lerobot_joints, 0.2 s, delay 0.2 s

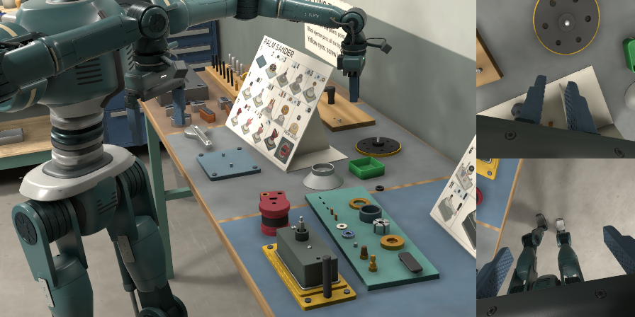R joints 106 41 -87 113 -74 97 -107, 393 -140 326, 0 0 -100, 0 -100 0, 110. L joints 84 81 -96 63 -86 79 2, 391 645 153, 0 1 -100, 35 -94 -1, 24. Torso joints 509. Base. Camera 1347 -1139 832, -56 73 -39, 81 59 -6
{"right_j1.pos": 105.7, "right_j2.pos": 41.2, "right_j3.pos": -87.3, "right_j4.pos": 112.8, "right_j5.pos": -73.9, "right_j6.pos": 97.2, "right_j7.pos": -107.0, "right_grip.pos": 100, "left_j1.pos": 84.2, "left_j2.pos": 81.4, "left_j3.pos": -95.7, "left_j4.pos": 63.5, "left_j5.pos": -86.0, "left_j6.pos": 79.2, "left_j7.pos": 2.5, "left_grip.pos": 22, "t1.pos": 508.6, "forward.pos": 0.0, "left.pos": 0.0, "turn_left.pos": 0.0}

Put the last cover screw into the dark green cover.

{"right_j1.pos": 105.7, "right_j2.pos": 41.1, "right_j3.pos": -87.4, "right_j4.pos": 112.7, "right_j5.pos": -73.9, "right_j6.pos": 97.2, "right_j7.pos": -107.0, "right_grip.pos": 100, "left_j1.pos": 84.2, "left_j2.pos": 81.3, "left_j3.pos": -95.7, "left_j4.pos": 63.4, "left_j5.pos": -85.9, "left_j6.pos": 79.2, "left_j7.pos": 2.4, "left_grip.pos": 22, "t1.pos": 508.6, "forward.pos": -80.0, "left.pos": 62.8, "turn_left.pos": -2.9}
